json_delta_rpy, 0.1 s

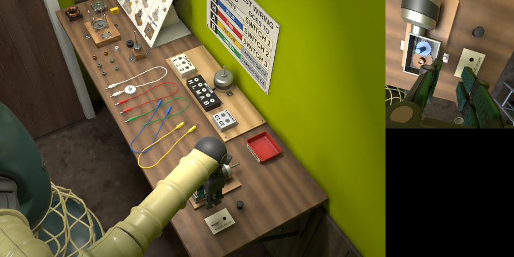R 680 -347 97, -1 -1 -100, 19 -98 0, 36. Camera 473 -914 1246, 17 57 -80, 95 -31 -2

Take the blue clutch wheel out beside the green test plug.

{"arm": {"position": {"x": 0.5, "y": 17.2, "z": 9.0}}}
